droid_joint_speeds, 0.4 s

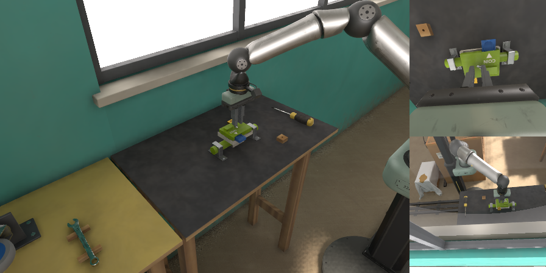R joints 88 52 49 78 -40 68 -123, 348 -530 962, 0 0 -100, 100 -3 0, 15. Torso joints 528. Camera 975 65 1513, -51 -64 -58, -77 64 -3

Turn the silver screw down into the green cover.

[0.02, 0.05, 0.04, 0.01, -0.06, -0.01, 0.04, 0.87, 0.000]
